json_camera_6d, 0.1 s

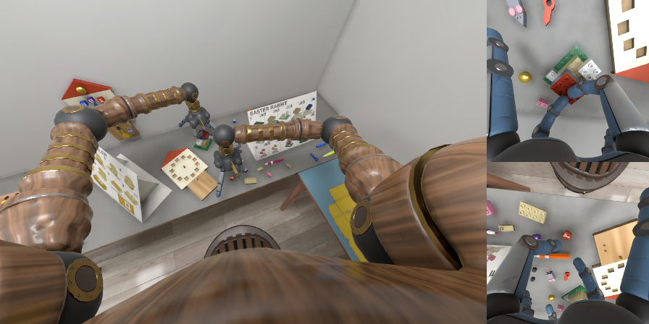R -71 41 842, 0 49 87, -95 -28 15, 39, tips 0 -30 178, 146 0 158, 0 29 179, -146 0 158. L -249 -183 995, 0 50 87, -29 83 -47, 7, tips 0 13 163, 140 0 163, 0 -13 163, -146 0 158. Base. Camera 857, 0 -49 -87
{"right": {"position": [-0.071, 0.041, 0.842], "rotation": [-0.316, 0.827, -0.464, -0.949, -0.277, 0.153], "gripper": 0.039, "thumb": [0.000, -0.030, 0.178], "index": [0.146, 0.000, 0.158], "middle": [0.000, 0.029, 0.179], "ring": [-0.146, 0.000, 0.158]}, "left": {"position": [-0.249, -0.183, 0.995], "rotation": [0.958, 0.251, -0.142, -0.288, 0.832, -0.474], "gripper": 0.007, "thumb": [0.000, 0.013, 0.163], "index": [0.140, 0.000, 0.163], "middle": [0.000, -0.013, 0.163], "ring": [-0.146, 0.000, 0.158]}, "base": [0.000, 0.000, 0.000]}

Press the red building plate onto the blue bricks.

{"right": {"position": [-0.071, 0.041, 0.842], "rotation": [-0.316, 0.827, -0.464, -0.949, -0.276, 0.154], "gripper": 0.040, "thumb": [0.000, -0.029, 0.178], "index": [0.146, 0.000, 0.158], "middle": [0.000, 0.029, 0.179], "ring": [-0.145, 0.000, 0.158]}, "left": {"position": [-0.249, -0.180, 0.998], "rotation": [0.957, 0.251, -0.142, -0.289, 0.831, -0.475], "gripper": 0.007, "thumb": [0.000, 0.013, 0.163], "index": [0.146, 0.000, 0.158], "middle": [0.000, -0.013, 0.163], "ring": [-0.146, 0.000, 0.157]}, "base": [0.000, 0.000, 0.000]}
